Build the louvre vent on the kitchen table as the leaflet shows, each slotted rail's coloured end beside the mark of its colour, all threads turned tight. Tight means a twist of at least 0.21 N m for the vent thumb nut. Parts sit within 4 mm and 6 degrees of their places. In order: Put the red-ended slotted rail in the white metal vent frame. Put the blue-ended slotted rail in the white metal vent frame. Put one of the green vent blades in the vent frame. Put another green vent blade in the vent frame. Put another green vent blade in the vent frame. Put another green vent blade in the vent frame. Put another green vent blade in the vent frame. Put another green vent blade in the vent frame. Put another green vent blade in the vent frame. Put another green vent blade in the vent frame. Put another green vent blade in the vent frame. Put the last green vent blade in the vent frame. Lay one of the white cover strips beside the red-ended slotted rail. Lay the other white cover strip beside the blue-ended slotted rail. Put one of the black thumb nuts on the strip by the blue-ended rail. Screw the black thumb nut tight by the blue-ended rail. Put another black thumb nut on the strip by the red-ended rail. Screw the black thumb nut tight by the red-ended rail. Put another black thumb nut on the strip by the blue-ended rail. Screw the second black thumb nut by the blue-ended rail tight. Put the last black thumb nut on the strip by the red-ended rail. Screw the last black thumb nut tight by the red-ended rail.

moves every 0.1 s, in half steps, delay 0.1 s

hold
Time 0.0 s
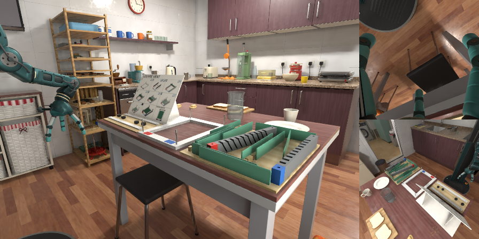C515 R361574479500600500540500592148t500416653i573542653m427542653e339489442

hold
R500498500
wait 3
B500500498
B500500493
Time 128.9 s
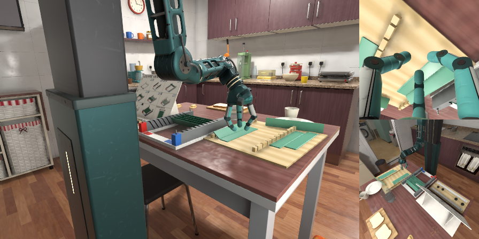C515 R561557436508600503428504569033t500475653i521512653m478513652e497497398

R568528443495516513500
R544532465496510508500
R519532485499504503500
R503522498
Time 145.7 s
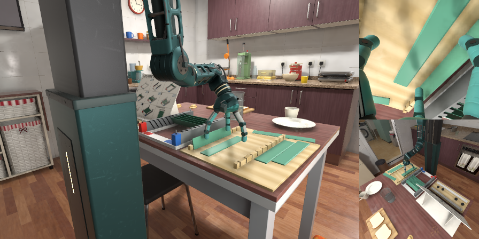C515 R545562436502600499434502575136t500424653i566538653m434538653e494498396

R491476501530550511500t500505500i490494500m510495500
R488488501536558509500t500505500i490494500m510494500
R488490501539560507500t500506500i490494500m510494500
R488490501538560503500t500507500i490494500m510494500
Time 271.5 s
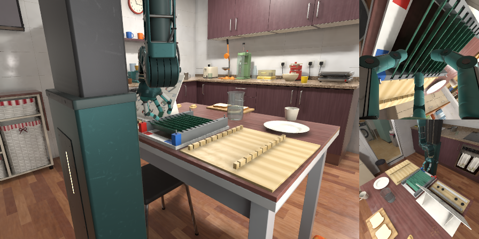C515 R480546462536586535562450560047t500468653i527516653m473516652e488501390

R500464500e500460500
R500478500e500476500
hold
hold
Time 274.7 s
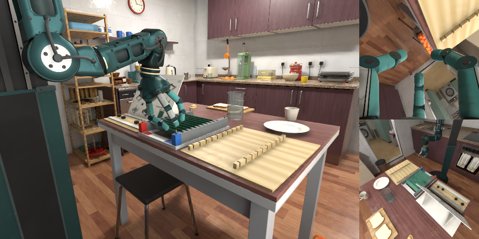C515 R495540397548586483581450470047t500468653i527516653m473516652e435493358

B466503414
B467503417
B468503420
B469503424
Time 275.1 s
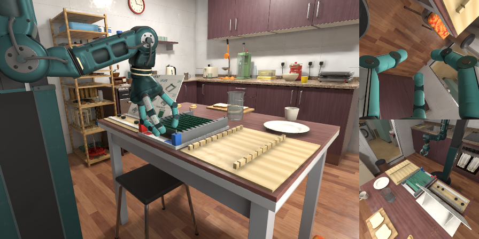C515 R488540383542586472571450451047t500468653i527516653m473516652e420493360

B470503427
R501500502 B472503432
B474502437
B476502441
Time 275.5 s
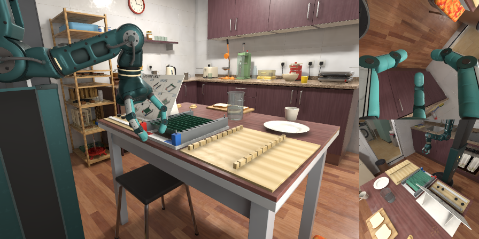C515 R479540373535586464560450437047t500468653i527516653m472516652e408493364

B478502445
B480502448
B482502456
B484502461
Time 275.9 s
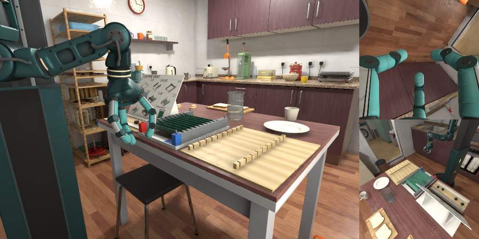C515 R472540367529586459549450429047t500468653i527516653m472516652e400493369

B486501467
B489501473
B492501478
B494501483
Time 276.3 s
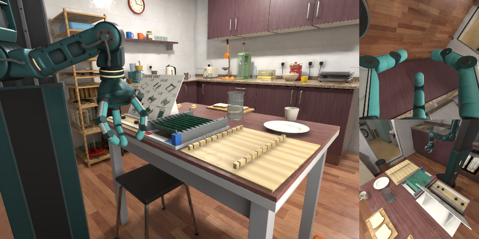C515 R467540364526586457543450425047t500468653i527516653m472516652e396493373

R502500501 B497501489
B498501496
B497501505
B493501515
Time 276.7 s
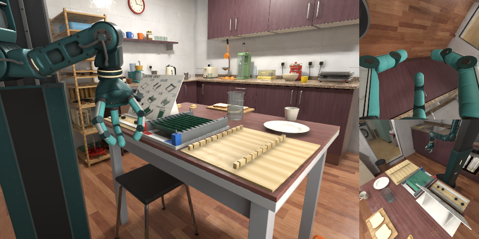C515 R466540364525586456541450424047t500468653i527516653m472516652e394493375

B488501528
B483500540
B478500552
B474499562
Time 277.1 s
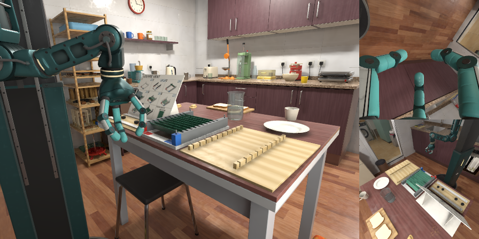C515 R466540374528586458547450427047t500468653i527516653m472516652e393493379

R500500503 B471499572
B468498580
B465497587
B463497592
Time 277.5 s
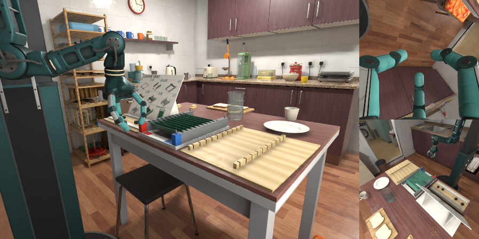C515 R462540399535586464559450436047t500468653i527516653m472516652e390493391

R497498502 B462496593
B460496595
B459496595
B460496592
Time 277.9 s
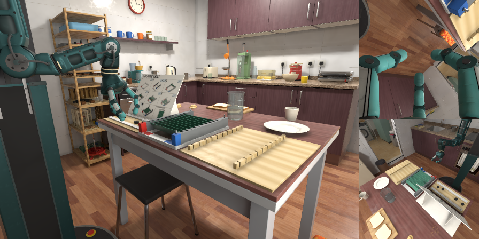C515 R449540432542586473572450453047t500468653i527516653m472516652e382493405

B461496590
B462496587
B465496581
B468496574
